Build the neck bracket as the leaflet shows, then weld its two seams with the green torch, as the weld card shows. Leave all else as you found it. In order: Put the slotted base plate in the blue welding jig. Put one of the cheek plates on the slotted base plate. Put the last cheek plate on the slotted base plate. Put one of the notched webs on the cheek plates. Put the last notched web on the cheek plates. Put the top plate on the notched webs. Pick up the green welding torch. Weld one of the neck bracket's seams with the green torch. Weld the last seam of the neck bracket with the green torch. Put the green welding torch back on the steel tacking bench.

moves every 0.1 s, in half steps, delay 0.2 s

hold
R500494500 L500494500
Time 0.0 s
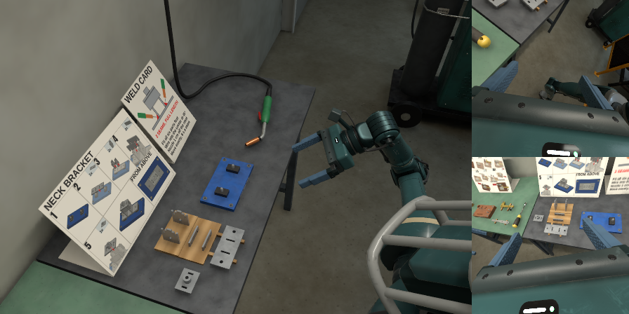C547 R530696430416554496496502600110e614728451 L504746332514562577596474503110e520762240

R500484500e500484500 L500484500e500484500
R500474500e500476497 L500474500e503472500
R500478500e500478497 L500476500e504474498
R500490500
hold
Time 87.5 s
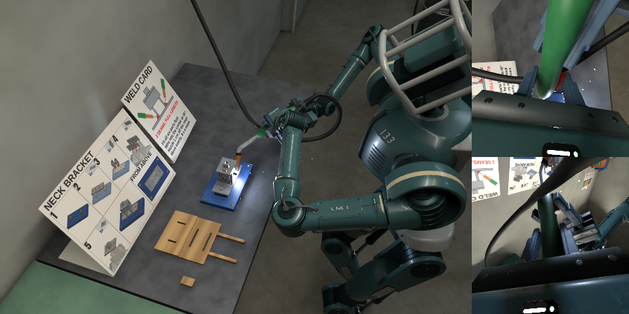C547 R527740521419482444551528418034e618707592 L520748520473571565554567449043e528723410

R498498500 L498500500
R498498500 L498498500
R498498500 L496498501
R498498500
R498500500 L498500500
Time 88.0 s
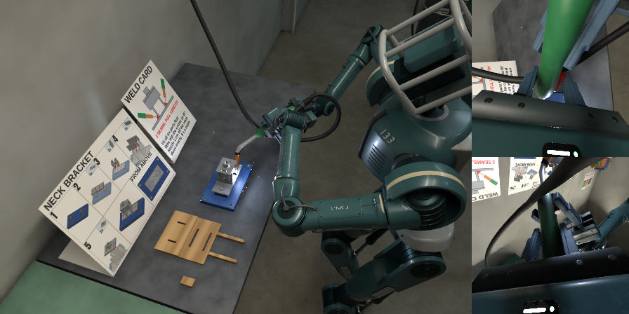C547 R526740521419482444551528418034e618707592 L519748520473571565554567449043e528723411

R498500500 L498500500
R498498500 L496500501
R498498500 L496498501
R498498500 L496498501
R498498500
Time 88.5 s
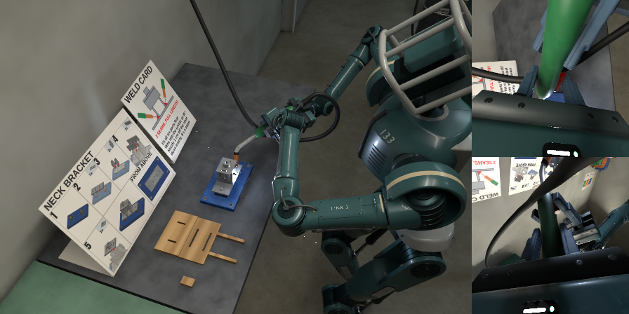C547 R526740522419482444551528418034e618708592 L518748520473571565554567449043e528723411

hold
hold
R500498500 L499500502
R498500500 L497500503
R496500501 L496500501
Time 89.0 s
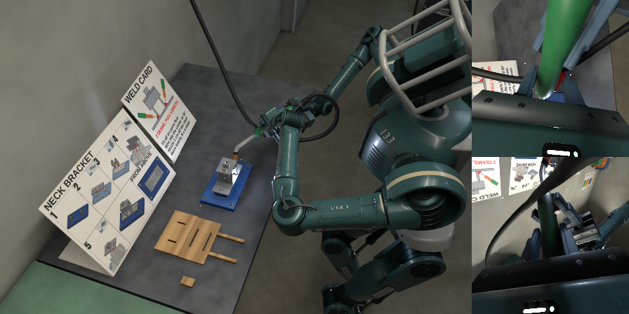C547 R525740522419482444550528418034e618708592 L517748520473571565554567449043e528723411

hold
R498498500 L498498500
R498498500 L496498501
hold
R498500500 L498500500
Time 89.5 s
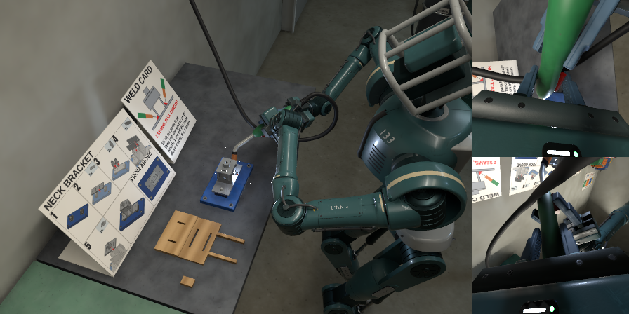C547 R524740522419482444550528418034e618709592 L516748521473571565554567449043e528723411

L498500500
R498500500 L498500500
R498498500 L496498501
R498498500
R498498500 L498500500
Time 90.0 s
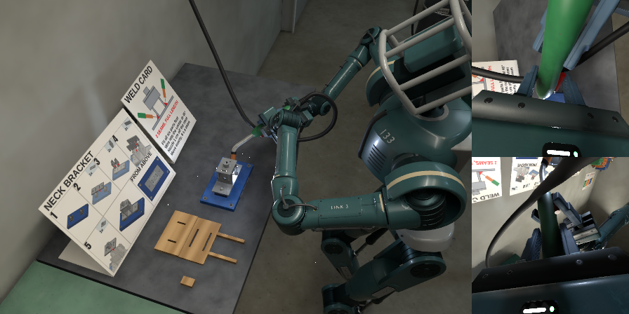C547 R523740523419482444551528418034e617709592 L516748521473571565554567449043e528722412

R498500500 L498500500
R498500500 L498500500
L496498501
R498498500
R498498500 L496498501
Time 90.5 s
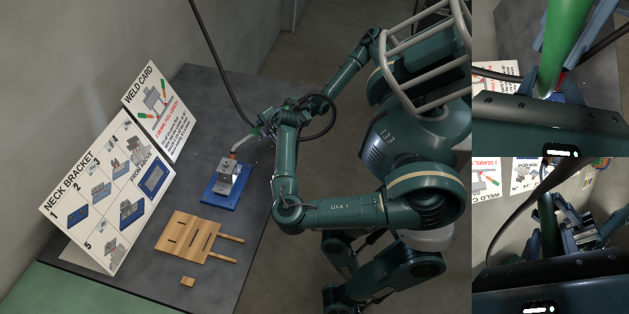C547 R522741523419482444550528418034e617709592 L515748521473571565554567449043e528722412

R498500500
R498500500 L498500500
L499500502
R498498500 L499498502
L498498500
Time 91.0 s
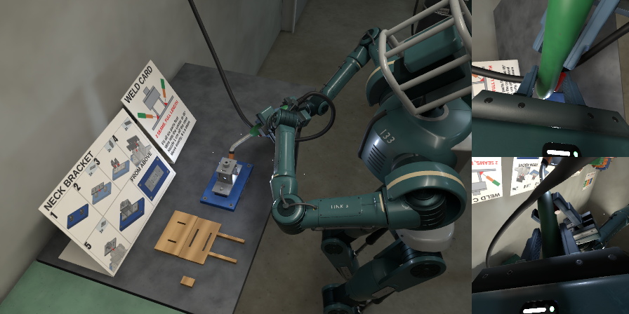C547 R522741523419482444550528418034e617710592 L514748522473571565554567449043e528722412

R498498500 L496498501
hold
R498498500 L496498501
R498498500
R498500500 L496498501
